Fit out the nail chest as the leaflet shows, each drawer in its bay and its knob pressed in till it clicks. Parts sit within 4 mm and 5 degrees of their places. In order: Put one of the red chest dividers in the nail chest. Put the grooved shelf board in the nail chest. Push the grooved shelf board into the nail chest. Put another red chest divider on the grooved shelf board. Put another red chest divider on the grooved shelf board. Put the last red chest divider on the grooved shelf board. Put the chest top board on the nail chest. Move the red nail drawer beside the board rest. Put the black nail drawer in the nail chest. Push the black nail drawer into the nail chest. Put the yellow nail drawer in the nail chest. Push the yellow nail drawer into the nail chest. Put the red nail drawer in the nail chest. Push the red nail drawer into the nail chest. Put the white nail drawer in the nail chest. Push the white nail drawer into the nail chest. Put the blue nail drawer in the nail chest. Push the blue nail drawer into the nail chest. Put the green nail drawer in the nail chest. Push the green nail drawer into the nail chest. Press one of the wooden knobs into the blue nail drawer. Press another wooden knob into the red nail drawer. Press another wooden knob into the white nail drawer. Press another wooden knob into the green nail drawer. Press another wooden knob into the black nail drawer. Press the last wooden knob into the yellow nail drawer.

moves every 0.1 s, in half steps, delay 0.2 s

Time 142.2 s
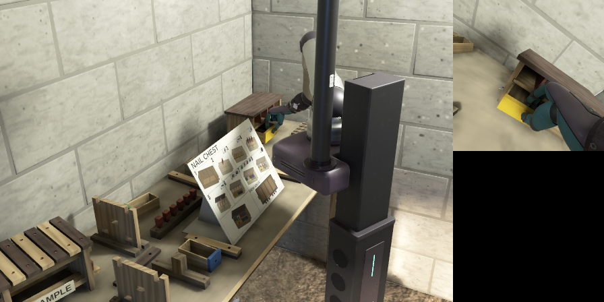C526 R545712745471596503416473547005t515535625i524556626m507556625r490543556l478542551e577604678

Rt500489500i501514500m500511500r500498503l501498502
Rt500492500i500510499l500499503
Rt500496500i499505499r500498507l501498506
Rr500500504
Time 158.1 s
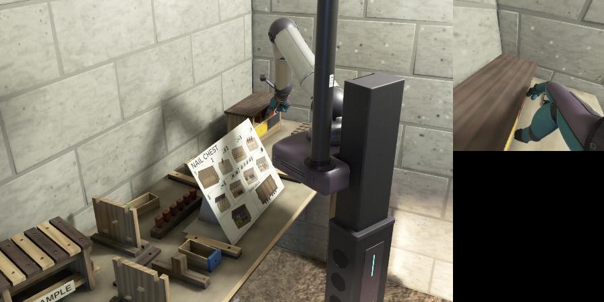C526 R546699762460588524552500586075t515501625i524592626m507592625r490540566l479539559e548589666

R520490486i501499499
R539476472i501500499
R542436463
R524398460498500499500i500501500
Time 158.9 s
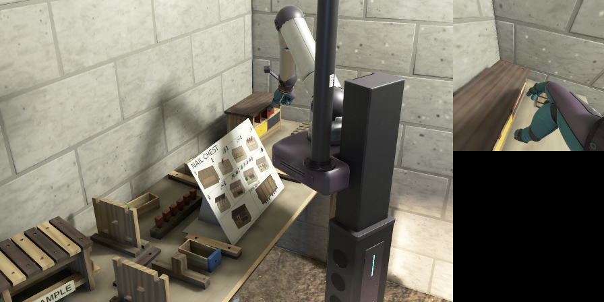C526 R550686756460589524552500585075t515501625i524593625m507592625r490540566l479539559e554577659

R388470386496502494500
R381488381496504494500
R380494378
R381498376497504497500e404500381
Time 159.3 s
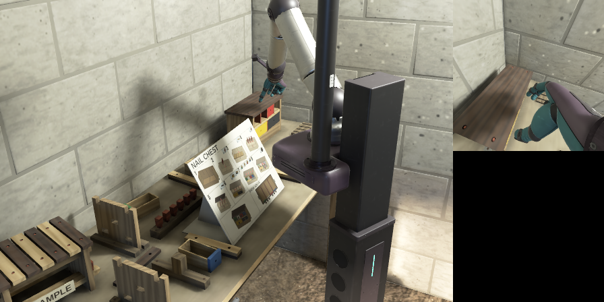C526 R540673745464590523554500584075t515501625i524593625m507592625r490540566l479539559e543566643

R381504376497504497500
R382514379496504494500
R388540386496504494500
R396566393496502494500
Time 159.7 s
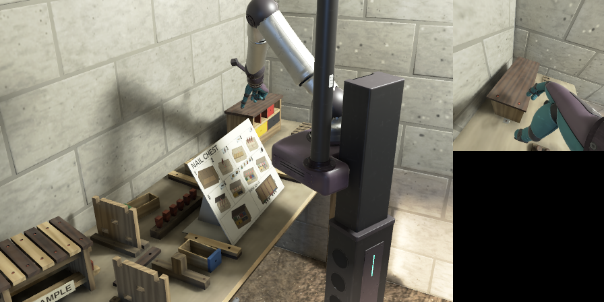C526 R518673723466592522556500583075t515501625i524593625m507592625r490540566l479539559e526566623

R403590402496502494500
R408604406496502494500
R411610410
R413612408497504497500
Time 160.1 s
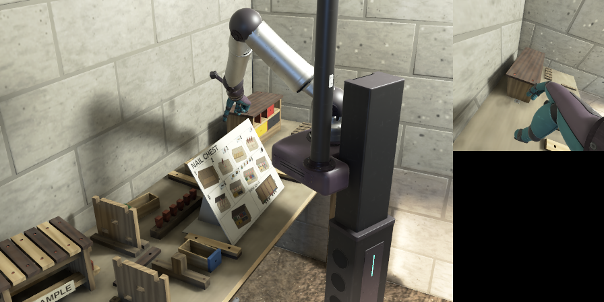C526 R500681706470593521557500582075t515501625i524593625m507592625r490540566l479539559e513573608

R417606414497504497500e444588450
R425598422497504497500
R441580436497502497500
R455562450
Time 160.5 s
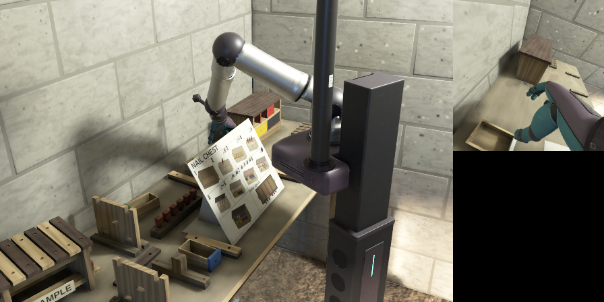C526 R487697693473594520559500581075t515501625i524593625m507592625r490540566l479539559e501588598

R473536470
R487518484498500499500
hold
hold
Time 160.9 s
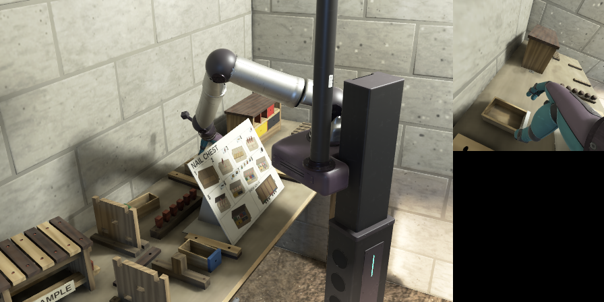C526 R476711683475595519560500580075t515501625i524593625m507592625r490540566l479539559e496597594

hold
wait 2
R504498500
R506498502
hold
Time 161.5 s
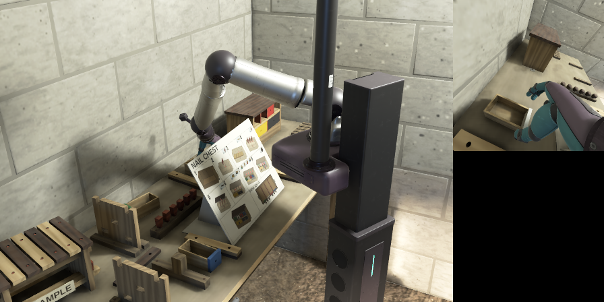C526 R475712682475595518560500580075t515501625i524593625m507592625r490540566l479539559e496598594

hold
hold
hold
R504516500
R504536500
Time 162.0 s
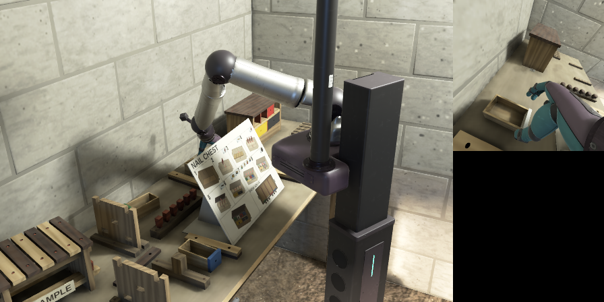C526 R476712682475595518560500580075t515501625i524593625m507592625r490540566l479539559e496598594

R504552500
R503558499
R503554499
R505548498
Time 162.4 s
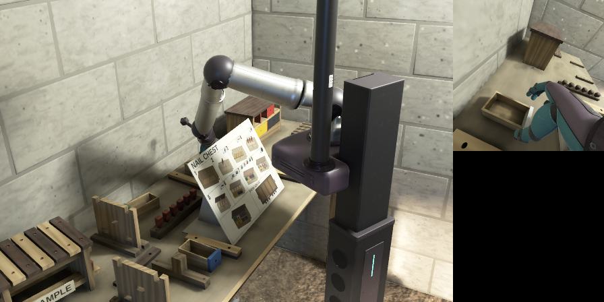C526 R476717682475595518560500580075t515501625i524593625m507592625r490540566l479539559e495601594

R503532499
hold
R503506499
Rt500504500i500494500m500495500
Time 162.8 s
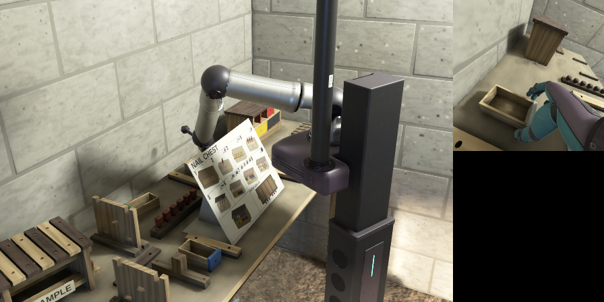C526 R476725682475595518560500580075t515501625i524593625m507592625r490540566l479539559e492609594

hold
Ri500494500m500495500
Rt500503500i500494500m500495500
Rt500503500i500494500m500495500
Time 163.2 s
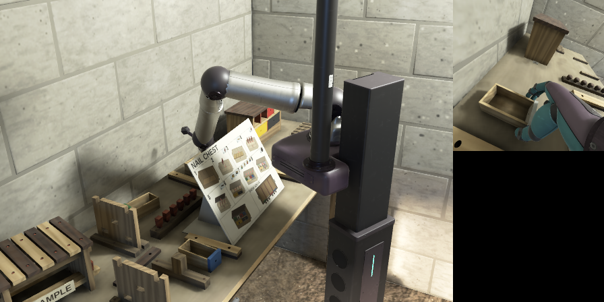C526 R476725682475595518560500580069t515504625i524588625m507588625r490540566l479539559e492610594

Rt500504500i500494500m500495500
Ri500495500m500495500
Rt500504500i500495500m500495500
Rt500499500i500500501m500495500
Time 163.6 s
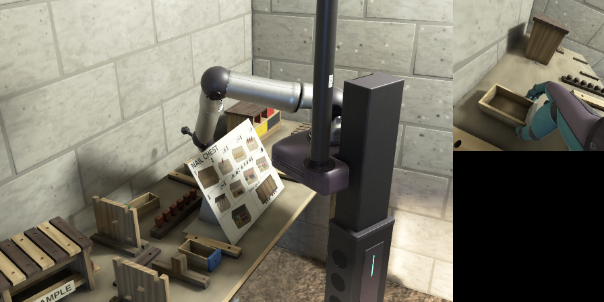C526 R476725682475595518560500580058t515508625i524580625m506582625r490540566l479539559e492610594

Rm500499500
Rt500505500i500498500m500499500
Rt500511499i499495499m500497499r500500497l500501498
Rt500514499i499494499m500495499l501500497
Rt501512499r500500497l501500497
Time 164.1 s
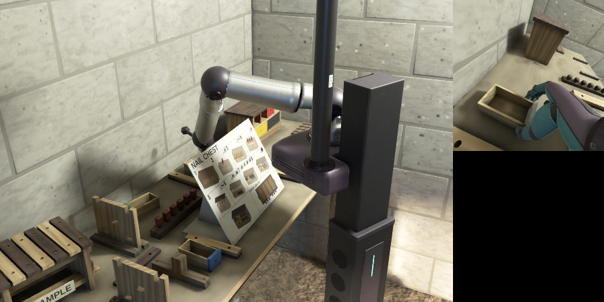C526 R476725682475595518560500580055t515508625i524579626m506579626r490540566l479539559e492610594

Rt501512499i500492499m500493498r500500497l501501497
Rr500500497l500500498
Rr500500497l500500498
Rt501513499i499493499m499494499r500500497l500500498
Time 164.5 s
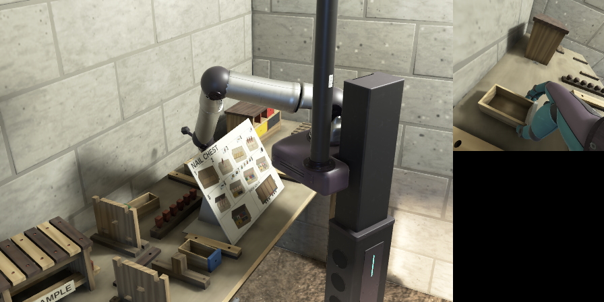C526 R476725682475595518560500580053t515510624i524578625m507578625r490540561l479540555e492610594

hold
R503482499r500501498l500501498
R503456499
R504420501
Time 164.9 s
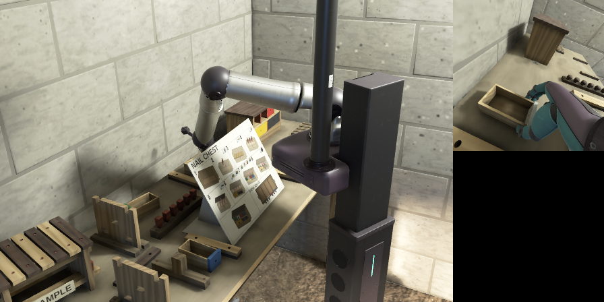C526 R476725682475595518560500580053t515509624i524578625m506578625r491540558l479540553e492610594

R506386502502500501500m500494499r499501499l500501499
R507360503e548384493
R511342504503498503500
R515334506502498505500r500501499
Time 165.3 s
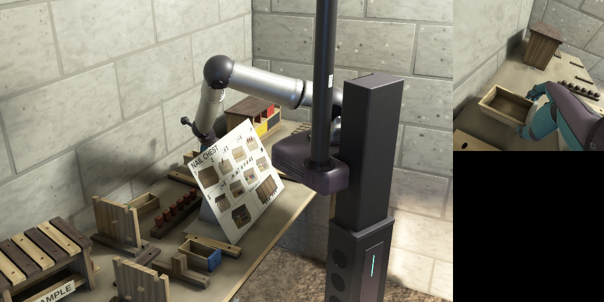C526 R476712683475595519560500580053t515509624i523578625m506578625r490541557l478541552e495601594

R518330509504498506500
R537346521504498506500
R568374541504498506500
R601414565504496506500
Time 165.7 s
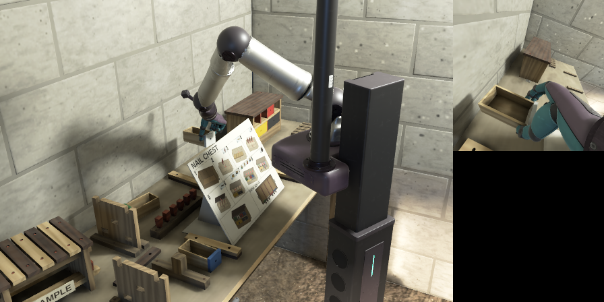C526 R478686684472594520559500581053t515509624i523578625m506578625r490542556l478541551e506581592

R627452581
R639480590504496506500
R644494592504498506500
R646498593504498506500
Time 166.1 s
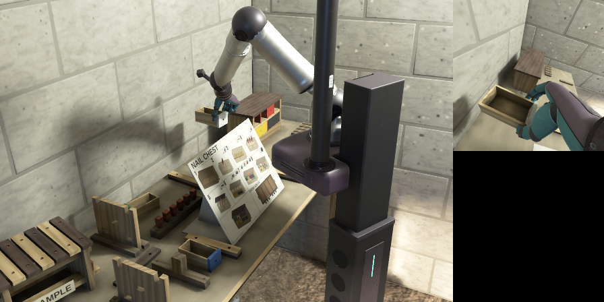C526 R493672694469593521557500582053t515509624i523578625m506578625r490542556l478541551e516568595

R646498593504498506500
R646498593504498506500
R646498595504498506500
R647498596505498504500
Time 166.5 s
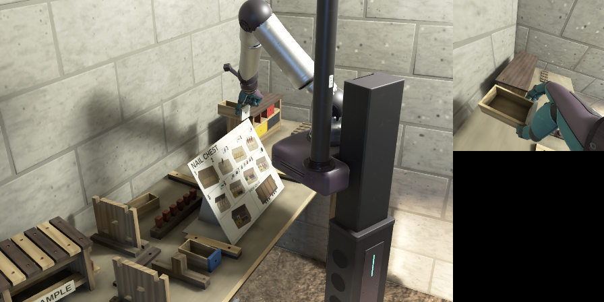C526 R516672709466591522556500583053t515509624i523578625m506578625r490542556l478541551e522565608

R647498596505496504500e590490616
R648498594504496506500e602494613
R648500594504498506500e616498609
R638520588504498506500e600518607
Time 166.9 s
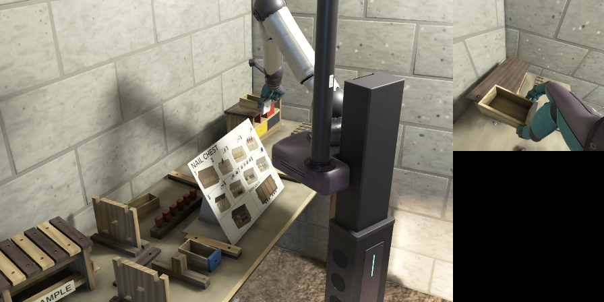C526 R539672724464590524554500584053t515509624i523578625m506578625r490542556l478541551e533562627

R622554577504498506500e562550610
R593592558504498506500
R559618536504498506500
R534618517
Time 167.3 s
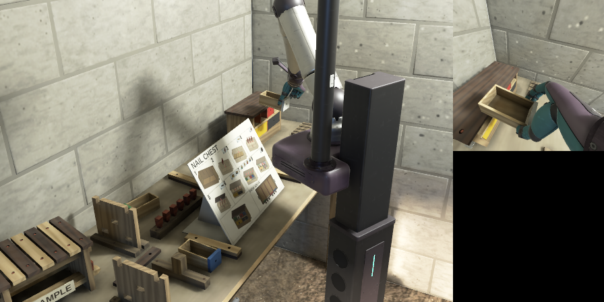C526 R560677738460588525553500585053t515509624i523578625m506578625r490542556l478541551e549564644

R519602507503498503500
R512572502
hold
R503516499
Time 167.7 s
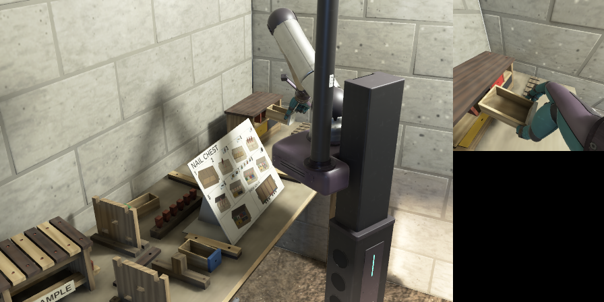C526 R566695742458587525552500586053t515509624i523578625m506578625r490542556l478541551e547580659

hold
hold
hold
hold
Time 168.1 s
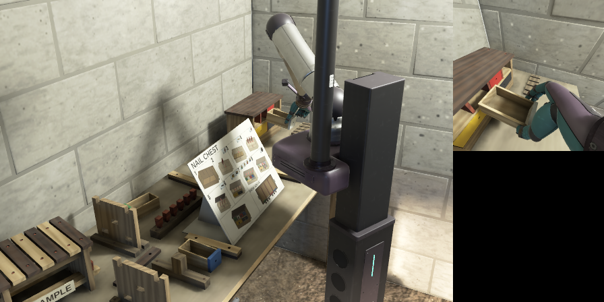C526 R566699742457587526551500586053t515509624i523578625m506578625r490542556l478541551e546585662

hold
hold
R500498496
hold
Rt500513499i500494499r500501500
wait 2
R495500496502510501500
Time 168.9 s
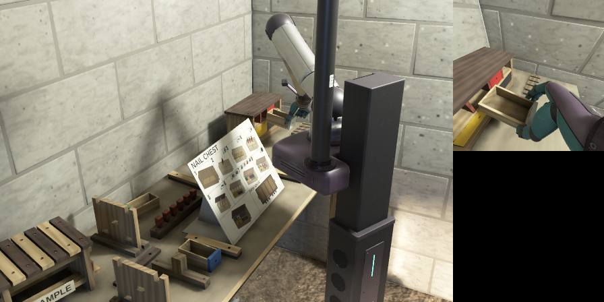C526 R566699742457587526552500586053t515509624i524578625m506578625r490543556l478541551e545585662

R490502492502520501500
R485504488500526500500
R484504487500526500500
R482502495500518500500
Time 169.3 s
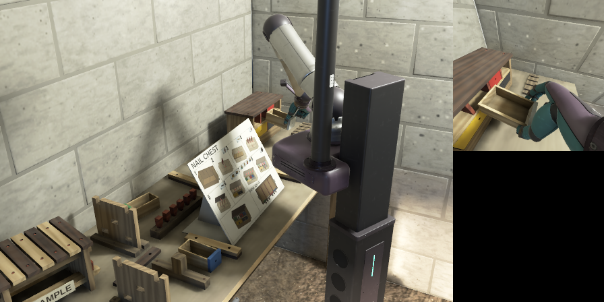C526 R565699742459587529557500582053t514509624i524578625m506578625r490543556l478541551e543585661

R481500504
R482500508
R482502508
R485502505498500499500
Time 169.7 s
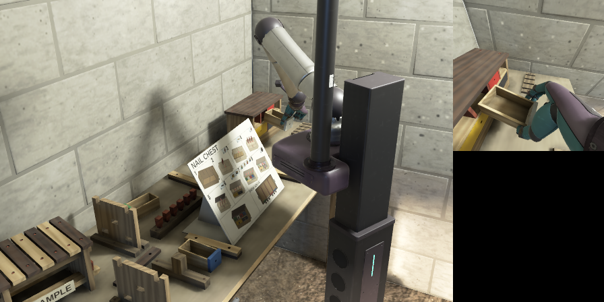C526 R562700741462587532564500577053t514509624i524578625m506578625r490543556l478541551e536587658

R488502504497500497500
R492500499
R491498496497500497500
R494494498497496497500
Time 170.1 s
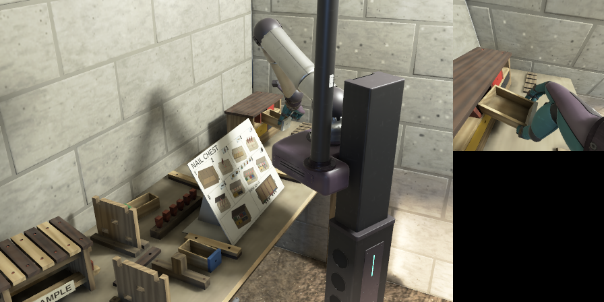C526 R560700743463587531565500576053t514509624i524578625m506578625r490543556l478541551e534587657

R497492503496492494500
R502492511496484494500e530490512
R505492521496476494500
R506492524497474497500
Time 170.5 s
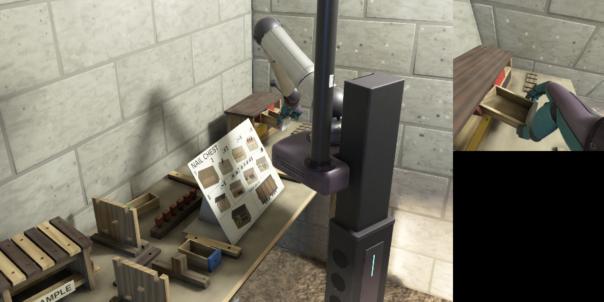C526 R559700743464589529563500578053t514510624i524578625m506578625r490543556l478541551e535587657

R504492523497478497500
R497492520498484495500
R487490516498492495500
R475488520497496492500
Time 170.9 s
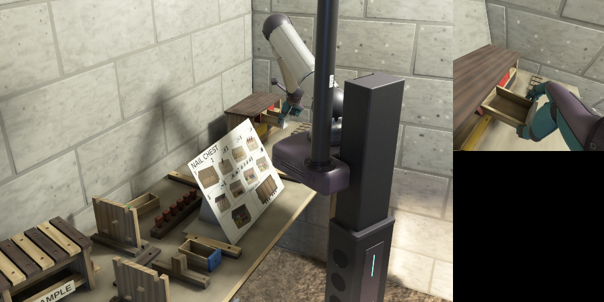C526 R559699746463590522552500585053t515510624i524578625m506578625r490543556l478541551e543584660

R463486522497500492500
R457486528497500492500t502513500
R453488527496500494500
R451492528
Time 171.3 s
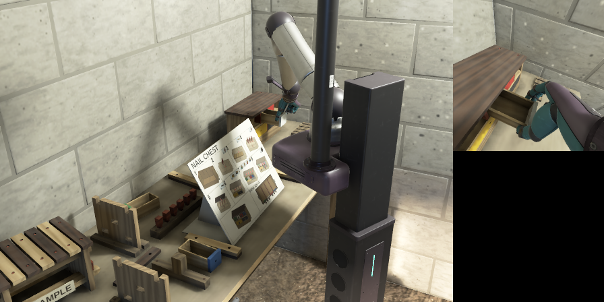C526 R555698750467592520550500587053t514510624i524578625m506578625r490543556l478541551e545583660

R451496528
R459498523
R470500516
hold
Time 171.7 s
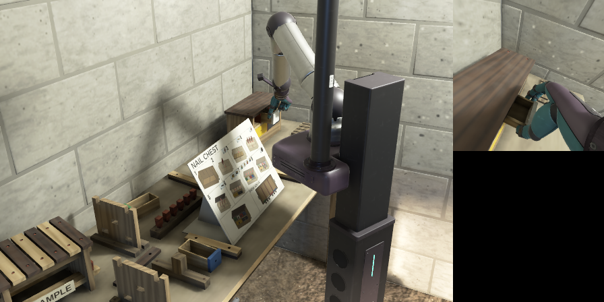C526 R547697755469593518550500587053t515509625i524578625m506578625r490543556l478541551e546583661

hold
hold
hold
Rt500510499i499495500m500495499
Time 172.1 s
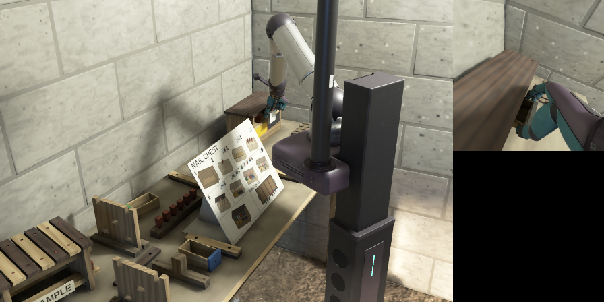C526 R544697756469593518550500587053t515509625i524578625m506578625r490543556l478541551e546585662

Rt500503500i500498500m500498500
Rt500499500i500501500m500501500
Rt500497500i500503500m500503500
Rt500495500i500505500m500505500
Rt500490500i500513500m500513500r500498503l500499501
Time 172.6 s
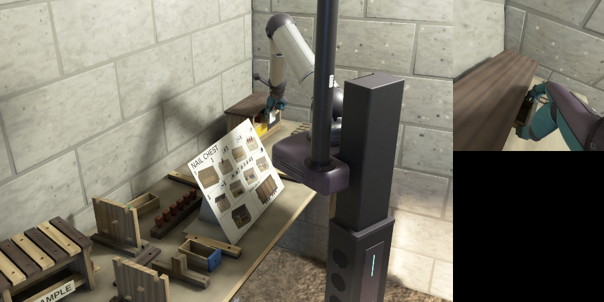C526 R544697756469593518550500587055t515508625i524579625m506578625r490543556l478541551e546585662

Rt500495500i500511500m500511500r500497504l501498505
Rr500498507l500499504
R503498497t500502500i500501500l500499503
R518492488501502503500r500500504l500500502
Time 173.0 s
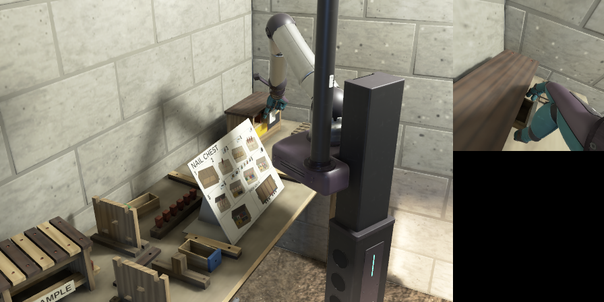C526 R544697756469593518550500587075t515500625i524591626m506590625r490541559l478540553e546585662

R536490473505502508500
R547496456509502514500r500500502l501500502
R546508443511502517500e457508483
R518516438509502514500l500500502
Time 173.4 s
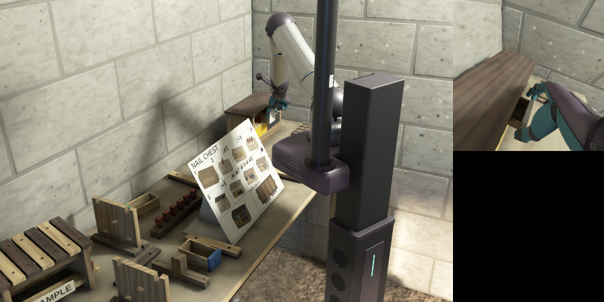C526 R547696754467592520551500586075t515502625i524592626m506592625r490540565l478540557e546584661

R483518444
R451512466
R435508490
R439504508
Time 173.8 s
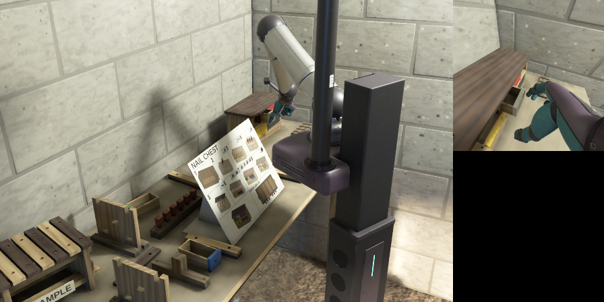C526 R549698745460589524551500586075t515502625i524592626m506592625r490540566l478539559e537585657

R450502517
R464500516
R473500513
hold
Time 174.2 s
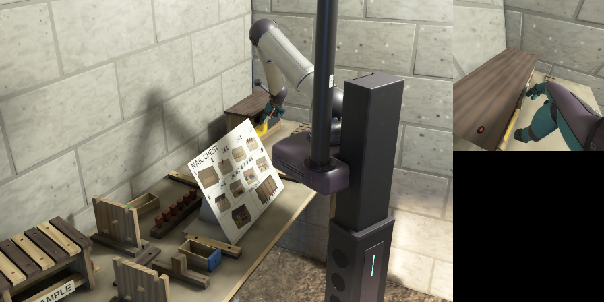C526 R539699746460588524552500586075t515502625i524592626m506592625r490540566l478539559e531587655

hold
R497498501
hold
hold
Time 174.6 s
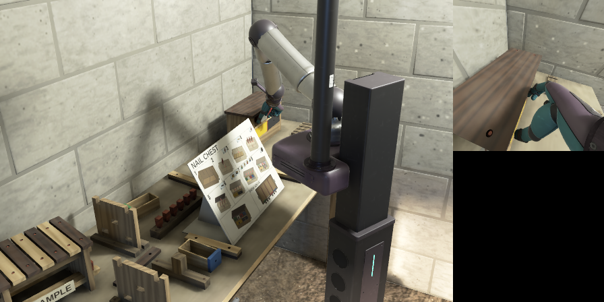C526 R537699748460589524552500585075t515502625i523592625m506592625r490540566l478539559e531588655

R520492488i502501500
R535482471
R533460442498500499500
R514442415499500497500i499500500e489436435
R481426394497500497500i499500500e474424402
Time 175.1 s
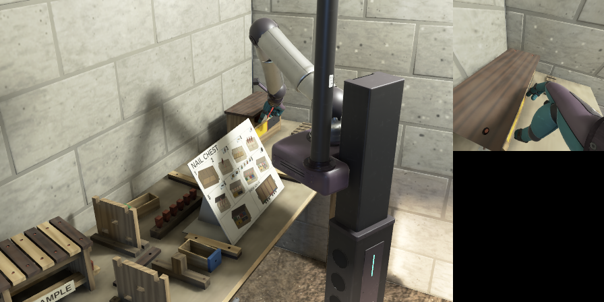C526 R540698746460589524552500586075t515502625i524592626m506592625r490540566l478539559e531587654

R460418382496500494500
R447414377496500494500
R443412375496500494500
R443412375496500494500
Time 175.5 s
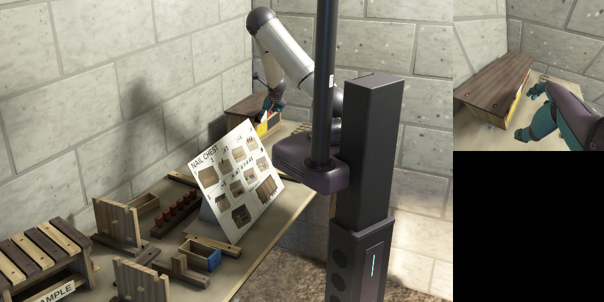C526 R537686729462590523552500586075t515502625i524592625m506592625r490540566l478539559e528575641

R443412375496500494500
R441412374496498494500
R441412374496498494500
R441412374494500493500
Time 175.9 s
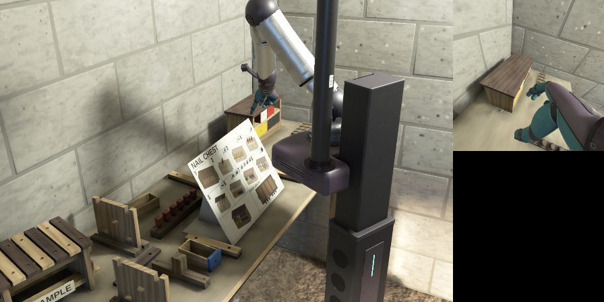C526 R527672710466591522552499586075t515502625i524592625m506592625r490540566l478539559e527563617

R443412377494500493500e578454361
R447418383e587460381
R454424396495500496500
R464438415497500497500
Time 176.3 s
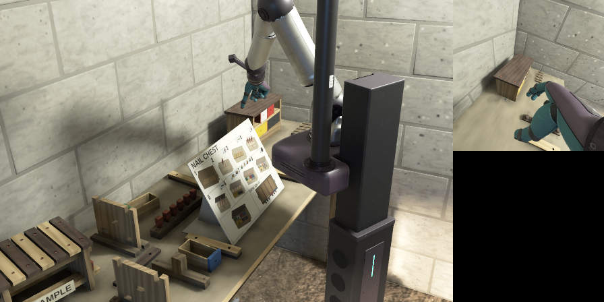C526 R517658690469593519551500586075t515502625i524592625m506592625r490540566l478539559e534555592

R471452435497500497500
R481470460
R491484479
hold
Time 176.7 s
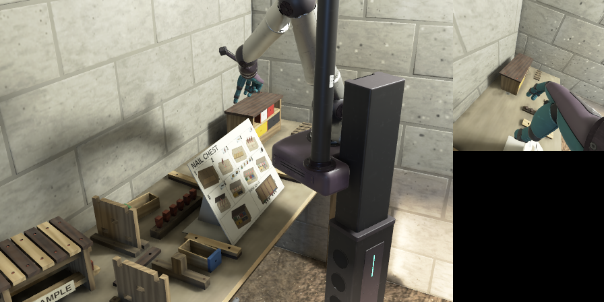C526 R511648676470594518551500586075t515502625i524592625m506592625r490540566l478539559e547550579

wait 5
R504500501
hold
hold
R504498501
hold
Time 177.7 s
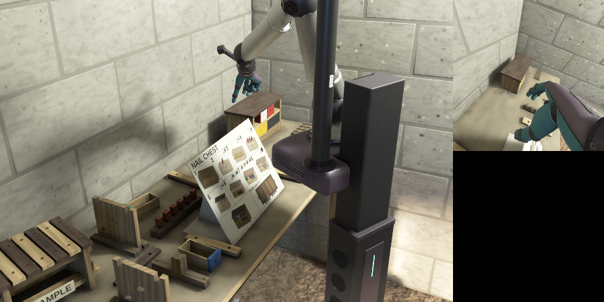C526 R510647675471594517551500586075t515502625i524592625m506592625r490540566l478539559e549549577

hold
B500499504
B499496515
B497491531
B496487547
B495483559
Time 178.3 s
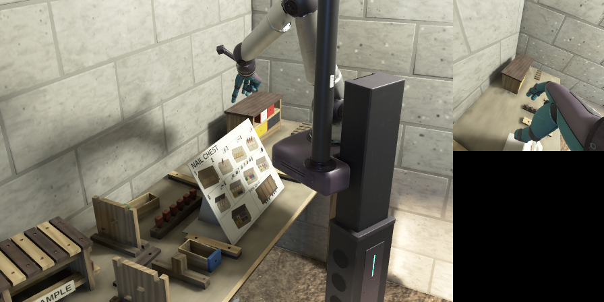C526 R509647674471594517550500587075t515502625i524592625m506592625r490540566l478539559e550549577

B495481567
B495480570
B495481570
B495482565
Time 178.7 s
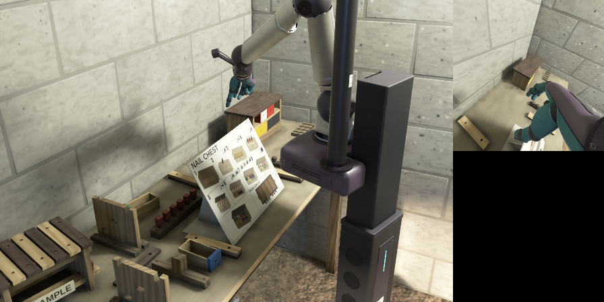C526 R503647664468594513537500593075t515502625i524592625m506592625r490540566l478539559e558549574

B496485556
B497488543
B498492528
B499497512
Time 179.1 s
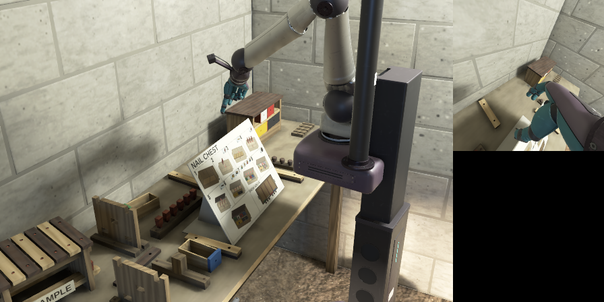C526 R496647648466594506517500599075t515502625i524592625m506592625r490540566l478539559e567549571

hold
hold
hold
hold
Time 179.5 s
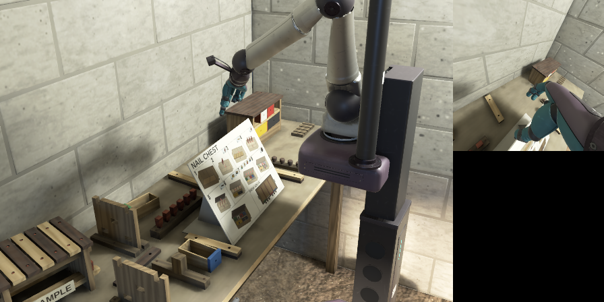C526 R495647644466594504512500599075t515502625i524592625m506592625r490540566l478539559e570549571

R509510480496502493500
R513522453493506484500
R517538421486510474500
R525550397485512467500
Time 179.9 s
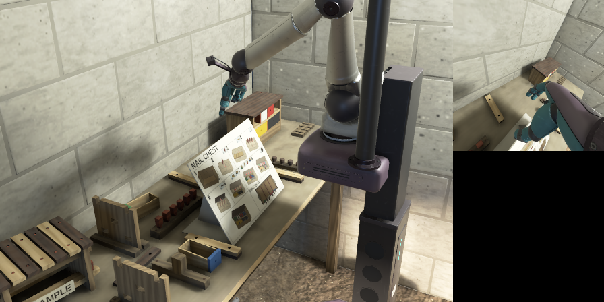C526 R495648643467594504512500599075t515502625i524592625m506592625r490540566l478539559e570549571

R529558379482514462500
R532564367482514462500
R532570362483516463500
R526574359486516466500
